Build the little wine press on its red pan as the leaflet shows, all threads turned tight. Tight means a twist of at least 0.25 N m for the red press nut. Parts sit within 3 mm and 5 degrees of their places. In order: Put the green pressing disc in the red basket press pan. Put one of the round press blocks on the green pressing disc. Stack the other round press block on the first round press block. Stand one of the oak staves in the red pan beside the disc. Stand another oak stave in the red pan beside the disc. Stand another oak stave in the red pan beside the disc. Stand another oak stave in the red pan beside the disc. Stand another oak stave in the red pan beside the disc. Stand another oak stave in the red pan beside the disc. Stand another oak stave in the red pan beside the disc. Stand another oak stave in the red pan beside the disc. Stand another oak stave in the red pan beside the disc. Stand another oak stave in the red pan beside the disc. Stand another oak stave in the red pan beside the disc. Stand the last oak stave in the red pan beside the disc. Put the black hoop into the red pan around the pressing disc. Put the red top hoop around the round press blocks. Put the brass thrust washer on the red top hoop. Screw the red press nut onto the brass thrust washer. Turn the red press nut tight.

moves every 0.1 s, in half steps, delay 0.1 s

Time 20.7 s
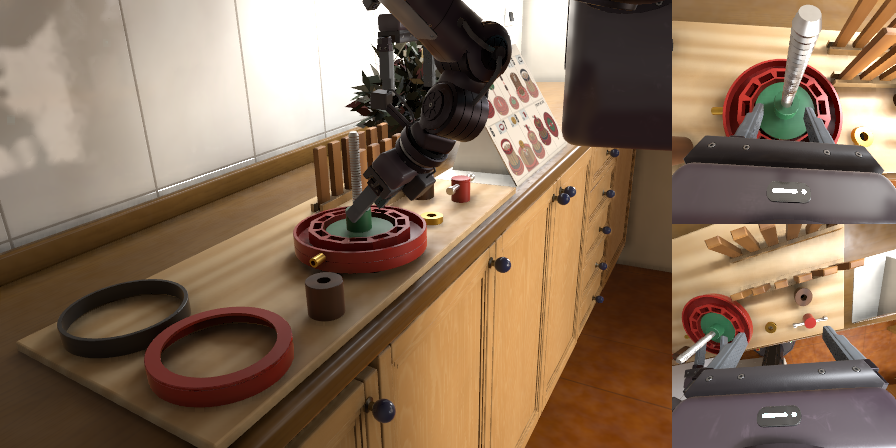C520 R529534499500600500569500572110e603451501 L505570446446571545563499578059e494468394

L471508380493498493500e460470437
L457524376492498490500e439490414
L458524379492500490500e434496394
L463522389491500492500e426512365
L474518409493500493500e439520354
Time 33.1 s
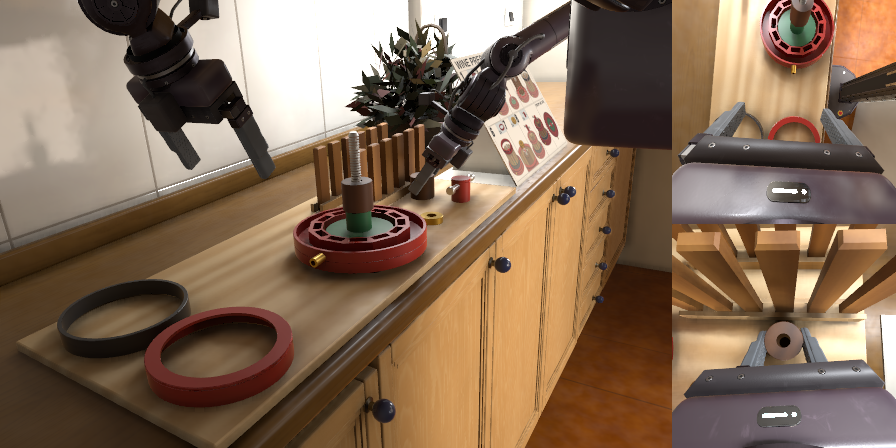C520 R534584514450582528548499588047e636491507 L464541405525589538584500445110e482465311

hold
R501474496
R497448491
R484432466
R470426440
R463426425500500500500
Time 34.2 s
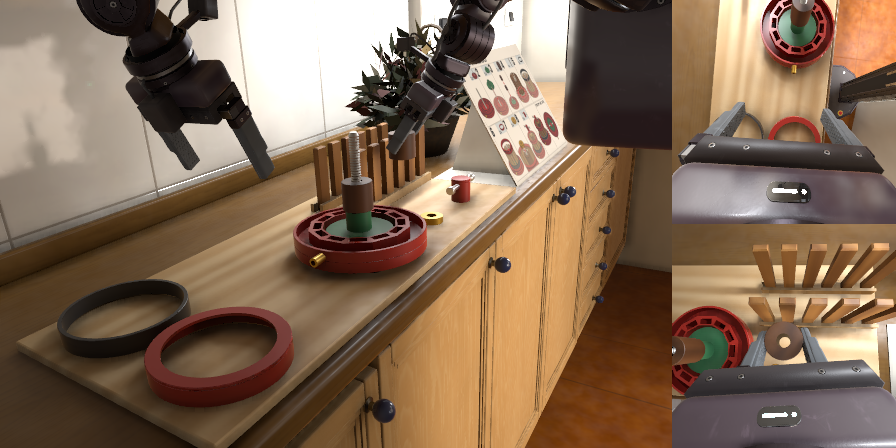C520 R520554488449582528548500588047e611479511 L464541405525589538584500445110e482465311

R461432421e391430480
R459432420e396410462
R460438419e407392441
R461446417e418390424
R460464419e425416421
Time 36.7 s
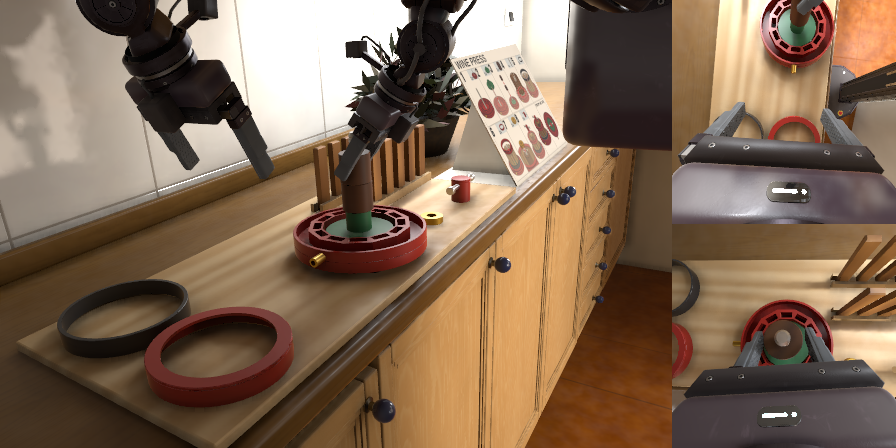C520 R500556452450582528548499588066e562459488 L464541404525589538584500445110e482465311

hold
hold
hold
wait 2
R503498502
hold
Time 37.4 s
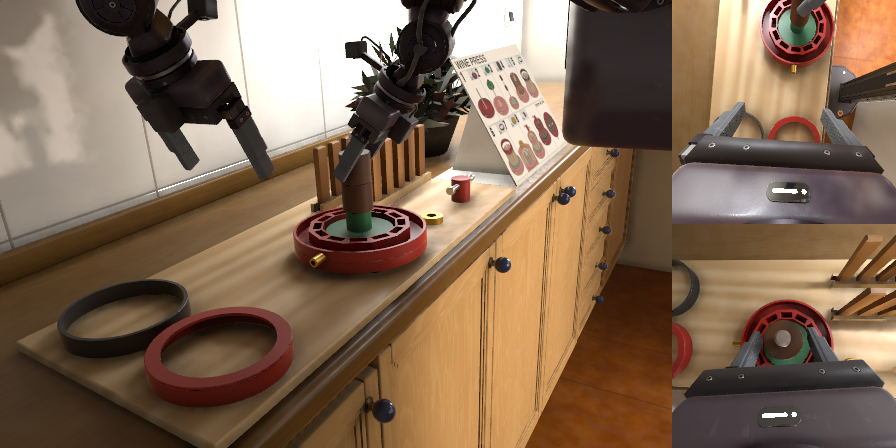C520 R500556452450582528548499588066e562458487 L464541404525589538584500445110e482465311

R504498501
hold
hold
R519474493
R533446486500502500500
R540420493498514496500e533438483
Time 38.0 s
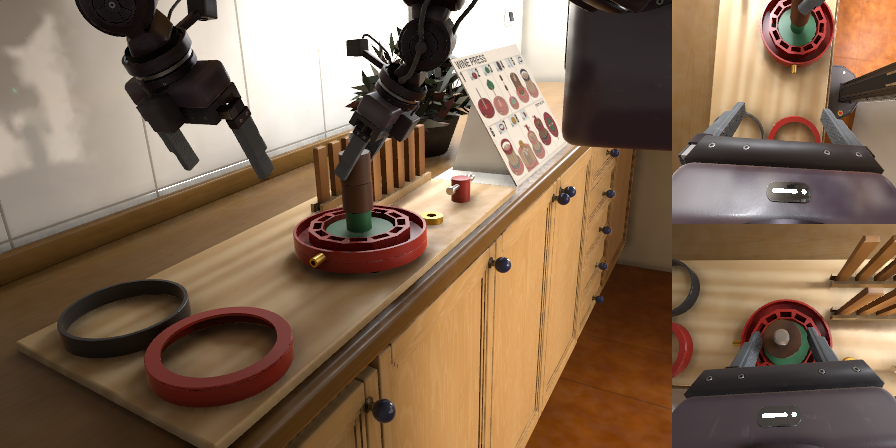C520 R502553451450582528548500588066e564455487 L464541405525589538584500445110e482465311

R536406512494530491466e547414469
R510414547488556485500e548418464
R485438581480576480500e527444463
R467486601474586481500e492490483
R460530608471586486500e463536509
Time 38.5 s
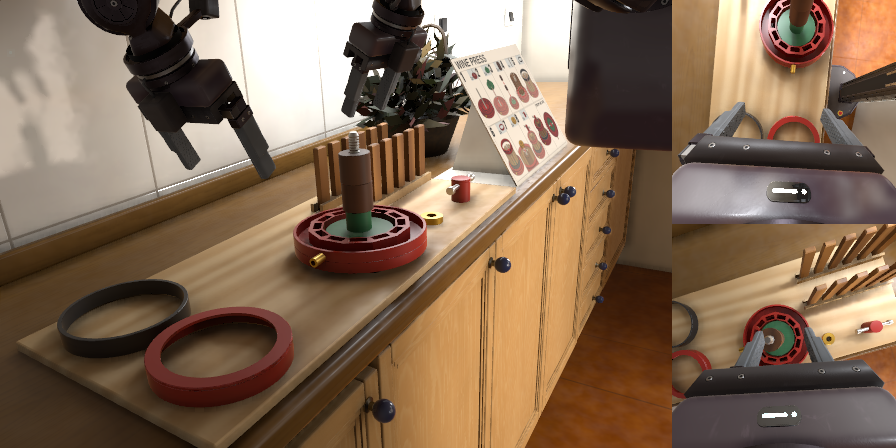C520 R506533459472589535578500563051e573438480 L465540404525589538584500445110e482465311

R462554609469586492500e455562525
R464556606469586496500e458570527
R464552598471582500500
R465546589475574505500
R468538574480562508500
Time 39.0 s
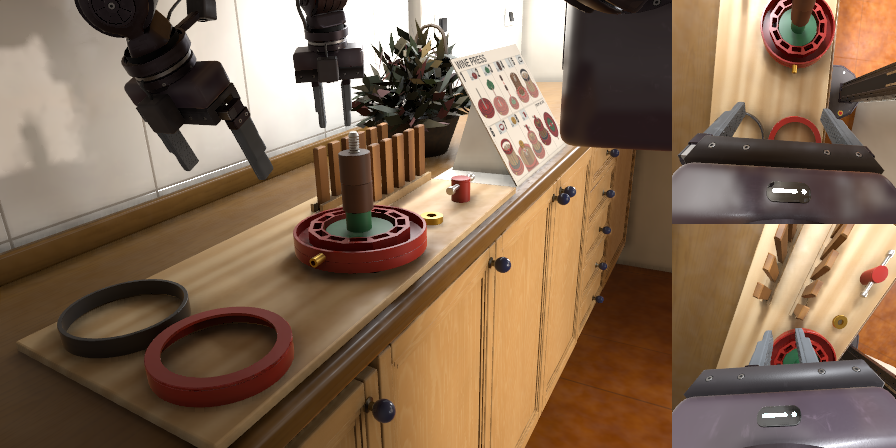C520 R494546488503599516599499485032e563453485 L464541405525589538584500445110e482465311

R472532561484550509500
R480522542488536507500
R488514528493524507500
R496504514497512505500
hold
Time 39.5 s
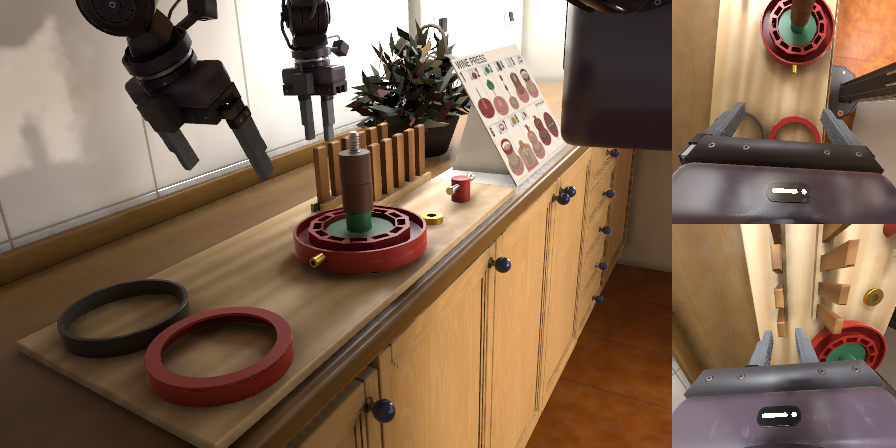C520 R487554503501600500584500445032e559466489 L464541405525589538584500445110e483465310

R504498498
hold
hold
hold
R504520501
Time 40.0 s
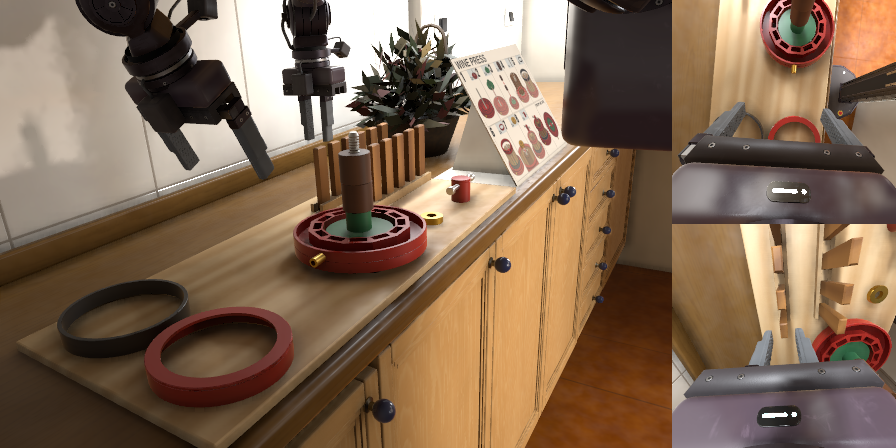C520 R486554504500600500583500444032e559466489 L464541404525589538584500445110e482465310

R504538498
R504546498
R503540499500500500475
R504528501
R503514499
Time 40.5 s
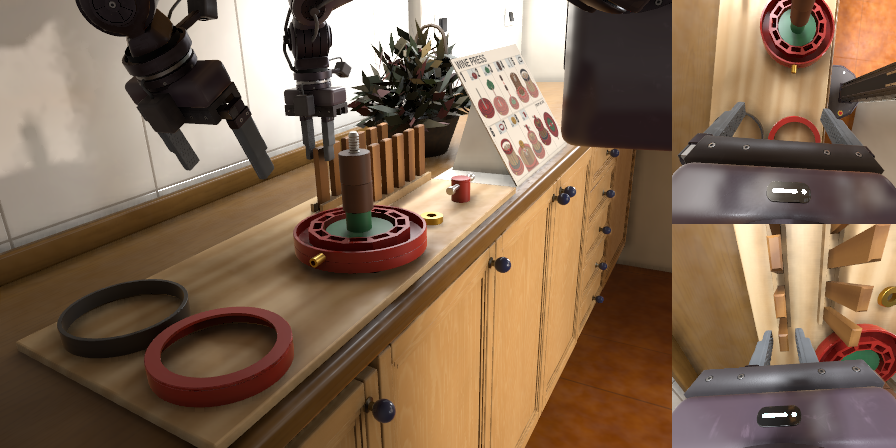C520 R486564504500600500583500444032e558471490 L464541405525589538584500445110e482465310

R503506499
hold
hold
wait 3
R506474499
R505448496500502500500
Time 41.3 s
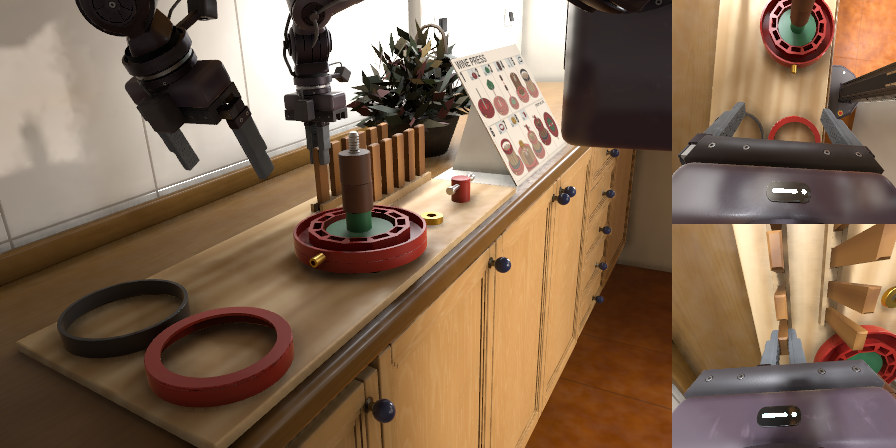C520 R486565504500600500583500444011e558471490 L464541405525589538584500445110e482465310

R505432477500516500500
R508434452500532500500
R509458429500550500500e503476492
R508486412500562500500e495486489
R505498405500566500500e490490486
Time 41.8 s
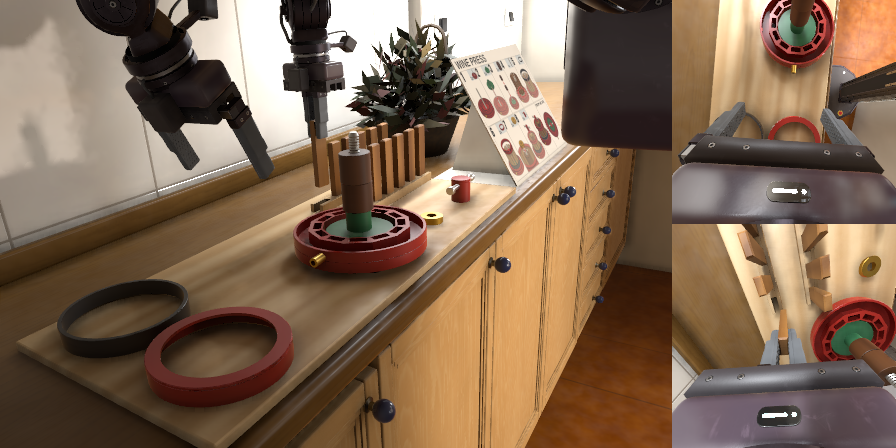C520 R487551494500600500567500426011e560465489 L464541404525589538584500445110e482465310

R505500405500568500500e486488481
R508500405500568500500e483492479
R510498406500568500500e482492476
R509498407499568502500e479498477
R509498407499568502500e476498472
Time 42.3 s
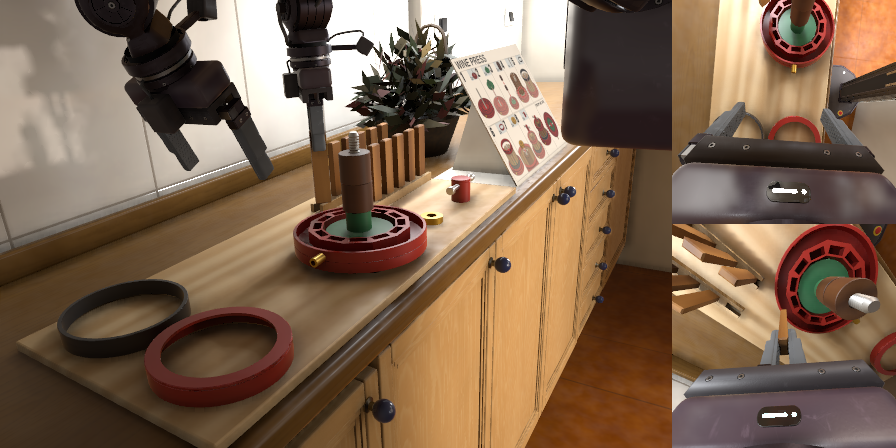C520 R488551468500600501510501401011e558461485 L464541404525589538584500445110e482465310

R509500407498566499500e473500468
R508500412498564499500e471508468
R513500422500552500500e477512477
R519502438499538502500
R523506458499522502500e490522501
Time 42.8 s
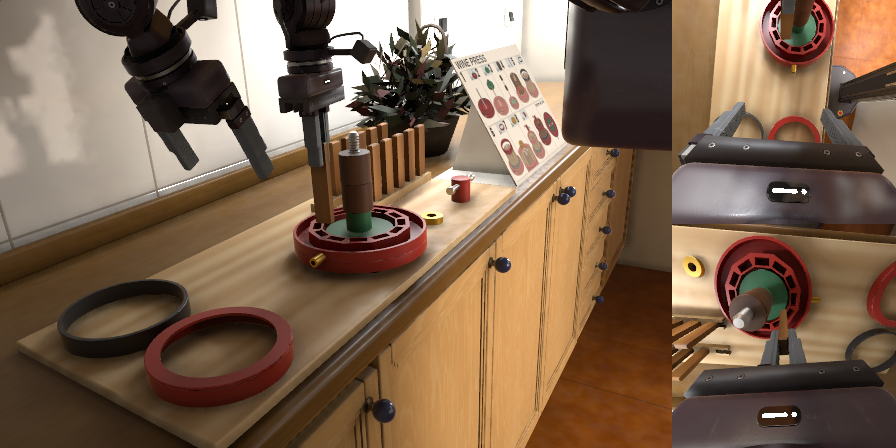C520 R489551443501600501453501412011e552462478 L464541404525589538584500445110e482465311

R524510478e492536509
R517508492e494530508
hold
hold
hold
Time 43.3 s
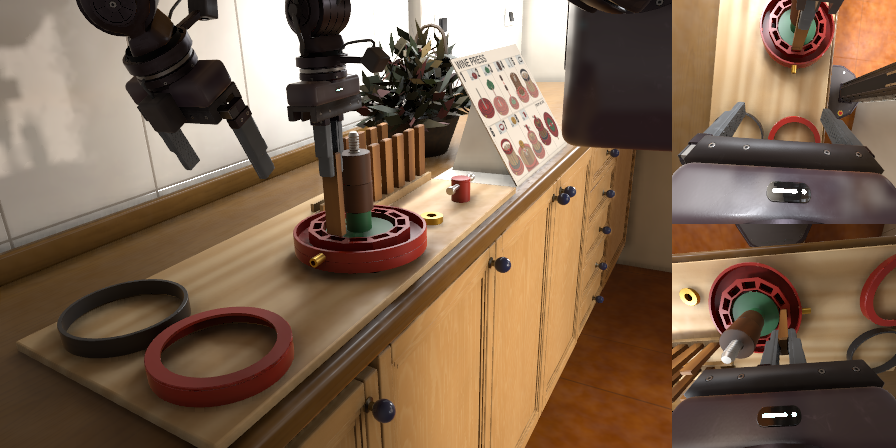C520 R493553437500600500445500417011e551467480 L464541405525589538584500445110e482465311

R503504499
R501510498
R503518499
R502524501
R504522501
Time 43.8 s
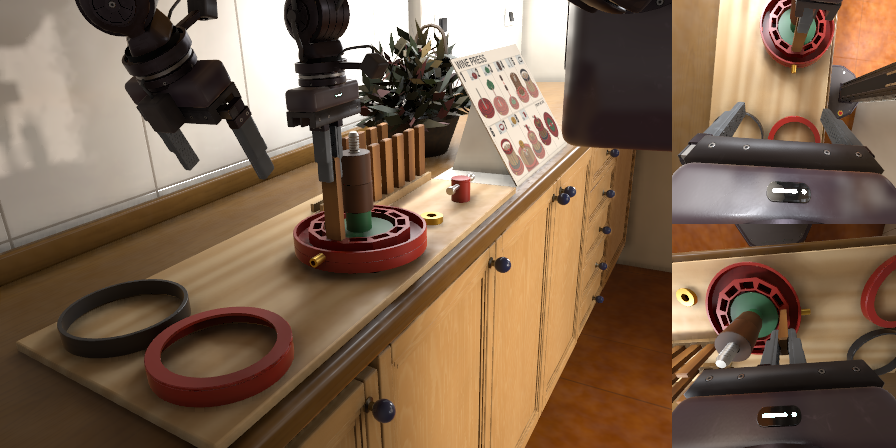C520 R493556437500600501445501417011e550468480 L464541404525589538584500445110e482465311

R504516501500500500516
R504510501
R503504499
R503502499
hold
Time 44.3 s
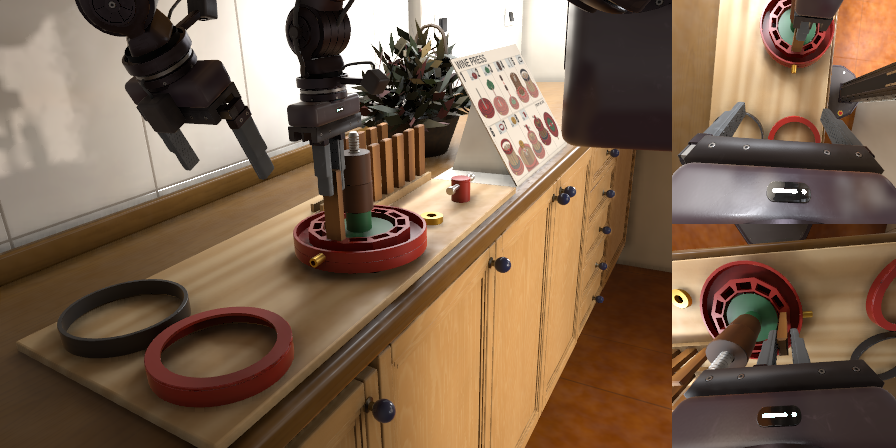C520 R493560437500600501445501416025e549471480 L464541404525589538584500445110e482465311

hold
hold
hold
hold
hold
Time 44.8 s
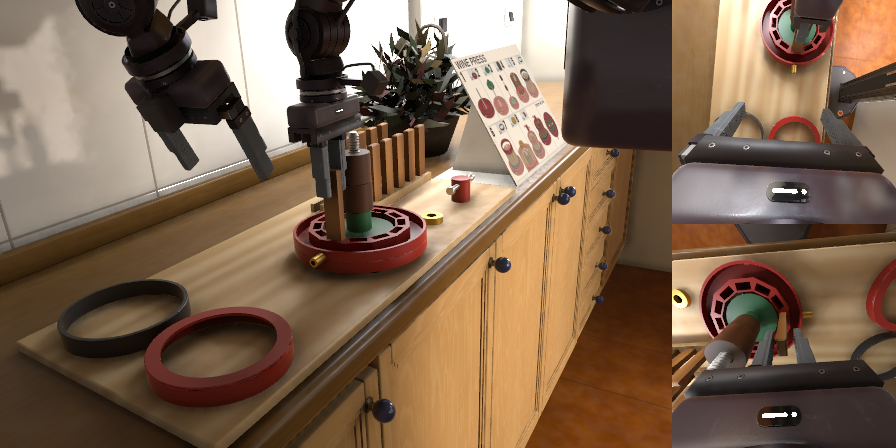C520 R493560437500600501445501416027e549471480 L464541404525589538584500445110e482465311

hold
hold
R504468501
R500438507500496500505e509462494
R481428533500472500500e515430481
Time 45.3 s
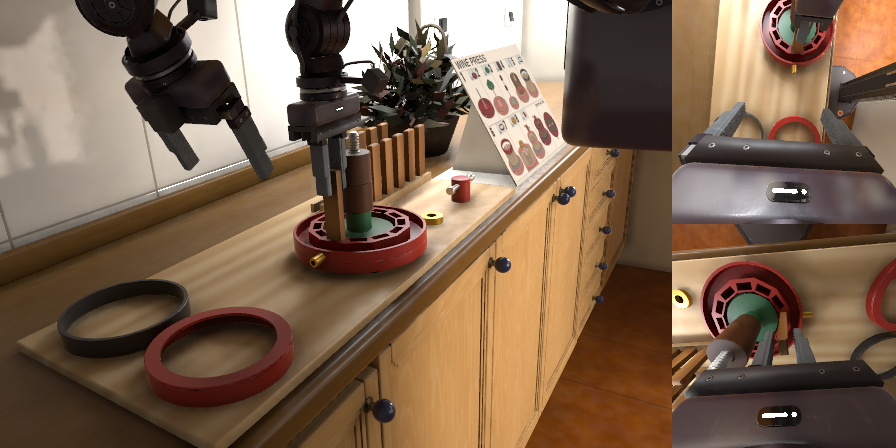C520 R493558437500600500445501416027e550470480 L464541404525589538584500445110e482465311

R464432562500444500500e518416469
R472454589500424500500e523440487
R495484605500412500500e528470512
R526512616500408500500e540490541
R552528616500408500500e551496553
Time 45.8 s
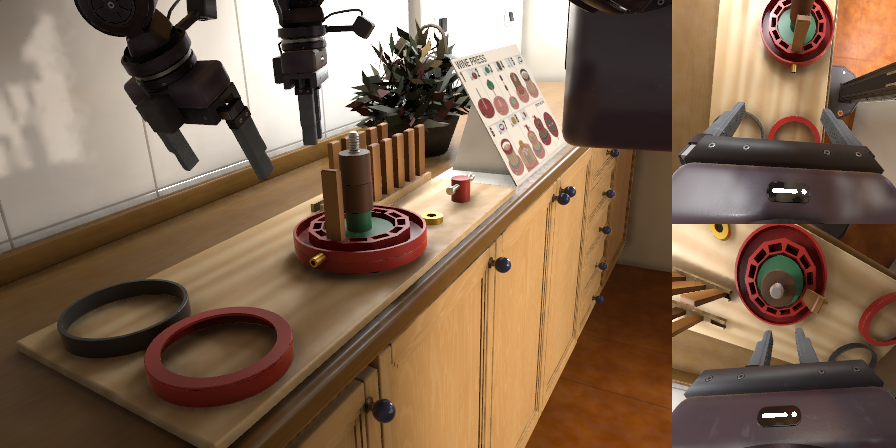C520 R488544458500600501505501400032e559453481 L464541404525589538584500445110e482465311

R564532610500412500500e554500553
R560530597500418500500e550516552
R550524581500430500500e540524545
R538520566500444500500e530524534
R526514548500460500500e519518522
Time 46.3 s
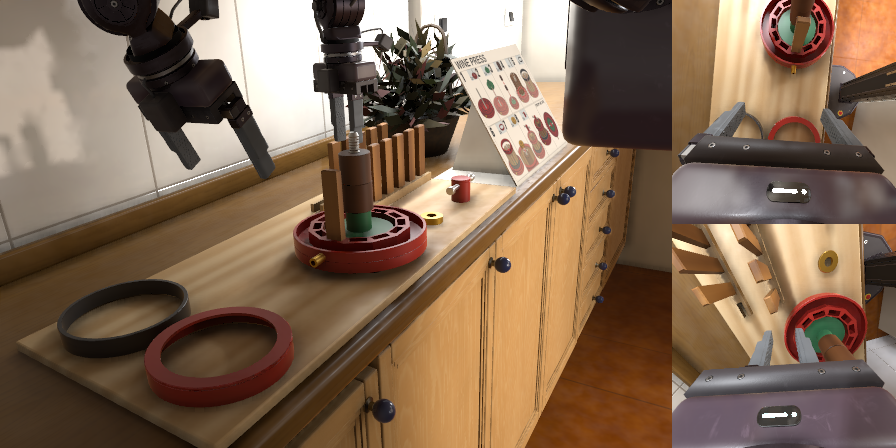C520 R501552483500600500568500427032e571455493 L464541405525589538584500445110e482465310

R520510532501474498500e510516514
R512504515e503510507
hold
R504498498500500500500
hold
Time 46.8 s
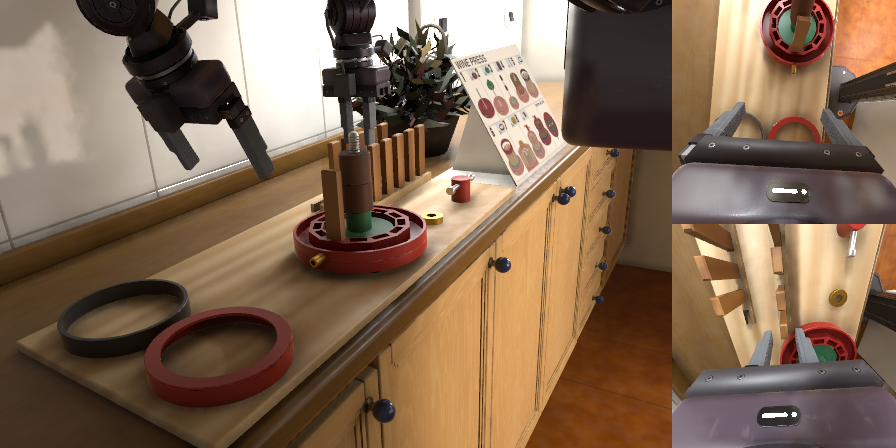C520 R505554491500600500582500443032e576458497 L464541405525589538584500445110e482465310

R503502499
R500518500
R501536498
R501542498e486532507
R500540500502500501474e489536509
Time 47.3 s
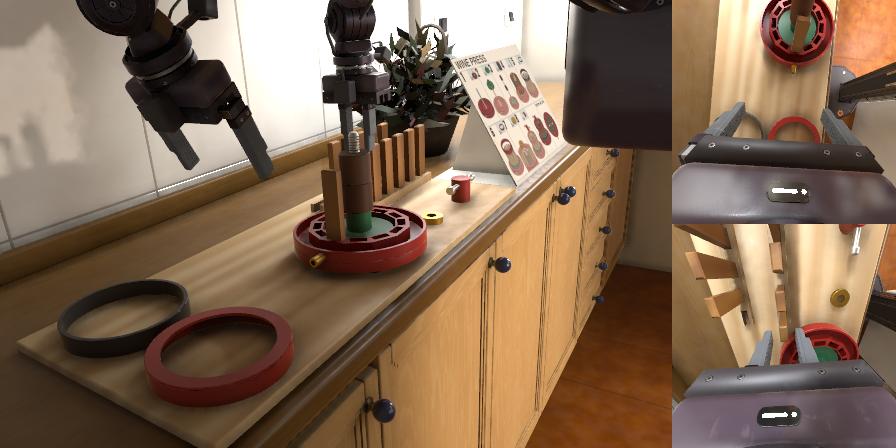C520 R505559491501600500582499443032e574460497 L464541404525589538584500445110e482465310

R503528499e493528507
R503514499
R503504499
hold
hold
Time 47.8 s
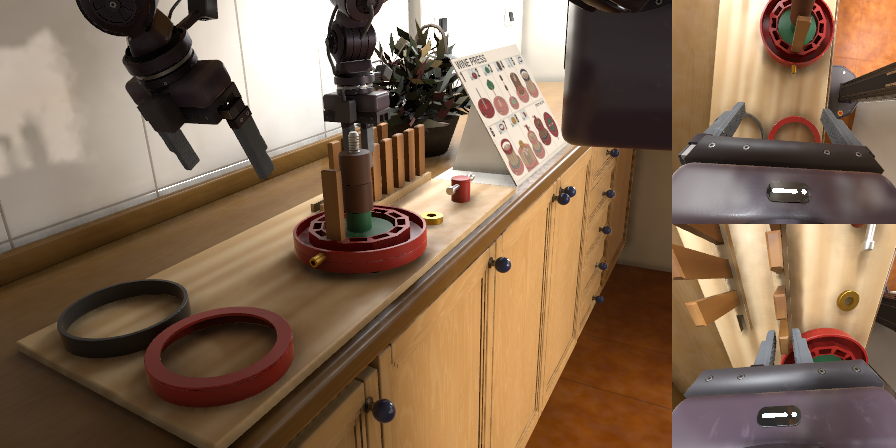C520 R505565491500600501582500443012e573466499 L464541405525589538584500445110e482465310

hold
R504500501
hold
hold
R503474499
R505446496500502500500
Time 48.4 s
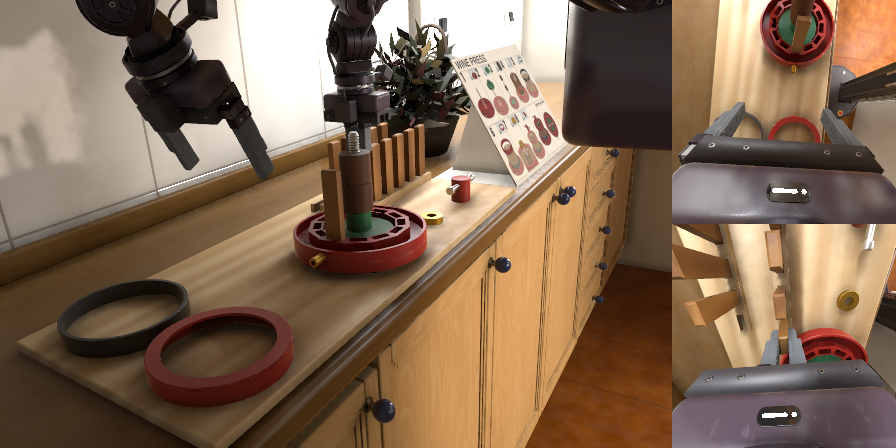C520 R505565491500600501582500443011e574465499 L464541404525589538584500445110e482465310

R512432472499512502500
R522436445500526500500
R531460420500540500500
R535486403498548499500e496494495
R537500397498552499500e486486486
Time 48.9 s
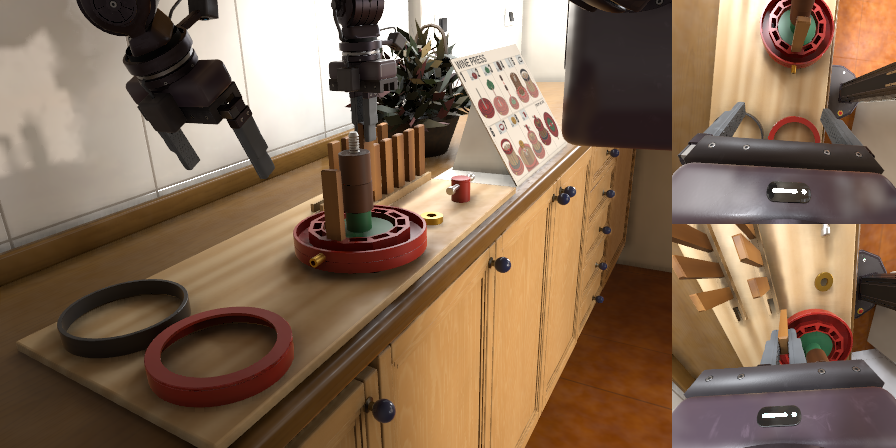C520 R509551480499600501570501429011e578460499 L464541404525589538584500445110e482465310

R536500394500552500500e481486482
R533498392500552500500e471498483
R522498395498554499500e458494472
R494500400498554499500e442486454
R466500410500552500500e429496444
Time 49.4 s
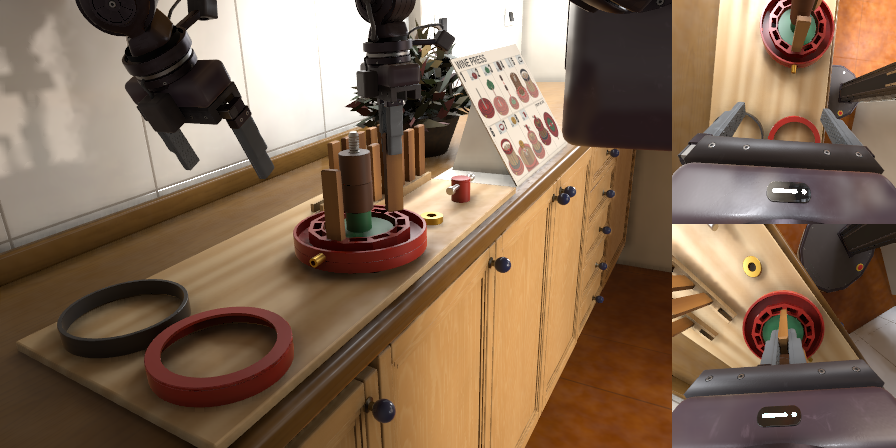C520 R517551451500600501528501404011e571457494 L464541404525589538584500445110e482465311

R447500429499542502500e434508447
R443502452499530502500e446514455
R452508478499518502500e462514467
R469510496
R489506502
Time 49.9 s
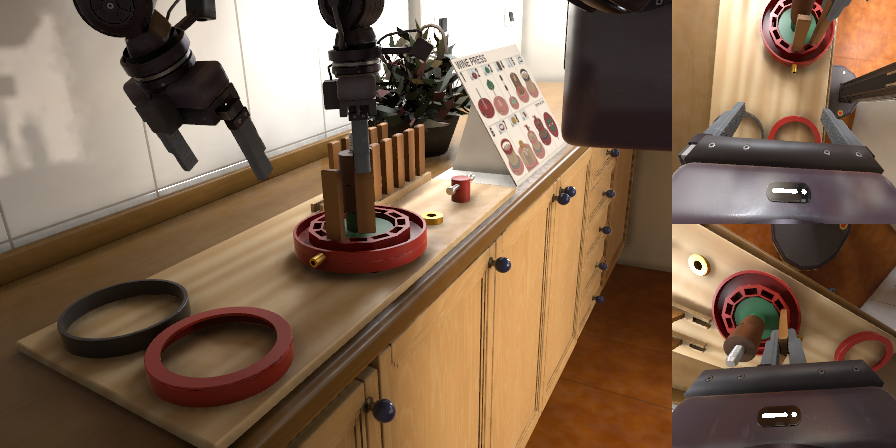C520 R503552434501600501494501400011e556458481 L464541404525589538584500445110e482465311

R500502500
hold
hold
R502502501
R501508503
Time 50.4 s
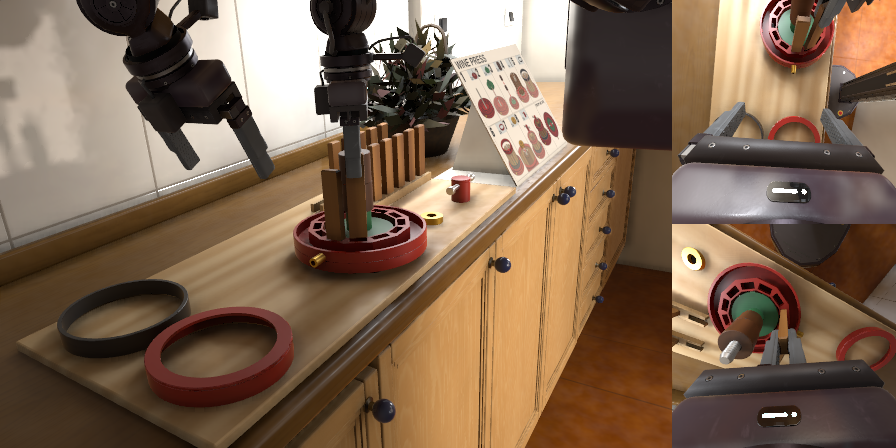C520 R501553434500600500494500400011e554459480 L464541404525589538584500445110e482465311

R501518503
R503524502
R504522501
R504514501500500500516
R503508499
